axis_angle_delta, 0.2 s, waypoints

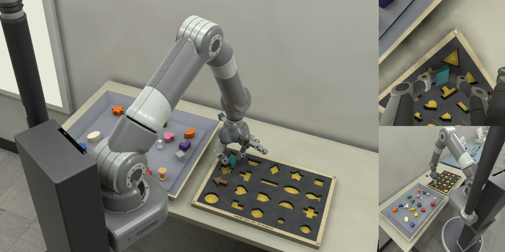R 600 87 855, 4 -1 -100, 96 -29 4, 27, tips 0 -26 177, 30 124 157, 0 25 179, -30 124 158. Base. Camera -369 -734 2042, 52 57 -64, 75 -66 2

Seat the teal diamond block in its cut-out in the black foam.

position: 0.0 0.0 1.0; gripper: 1.1; thumb: 0.0 0.6 -0.2; index: 0.0 -0.7 0.6; middle: 0.0 -0.8 -0.3; ring: 0.0 -0.7 0.6
base: 0.0 0.0 0.0
